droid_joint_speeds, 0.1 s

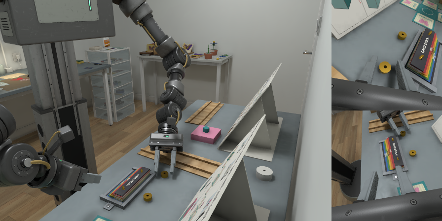R joints 64 38 -100 71 -42 38 -159, 488 -187 119, -21 76 -62, 96 27 0, 37. L joints 28 27 -75 81 -4 -12 -139, 510 50 26, 51 -65 -56, -78 -62 1, 39. Torso joints 886. Base. Camera 990 -407 487, -66 65 -37, 71 70 -3

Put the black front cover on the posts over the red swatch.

[0.00, 0.00, 0.01, 0.02, 0.00, -0.02, 0.01, 0.66, 0.00, 0.01, 0.00, 0.01, 0.00, 0.01, 0.00, 0.85, -0.001, 0.000, 0.000, 0.00]
